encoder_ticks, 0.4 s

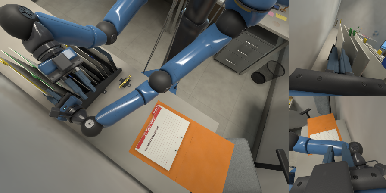R joints -8 64 70 63 -109 -53, 659 55 386, -4 84 -54, 99 10 7, 22. L joints -9 60 34 85 -71 105, 760 -111 254, 16 -99 -5, -97 -17 18, 6. Torso joints 607. Base. Camera 681 260 760, -34 -19 -92, -69 71 11
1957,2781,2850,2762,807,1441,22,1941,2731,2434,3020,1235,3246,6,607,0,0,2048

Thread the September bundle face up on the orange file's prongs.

1957,2781,2851,2762,807,1442,22,1943,2756,2494,2994,1227,3333,0,607,0,0,2048
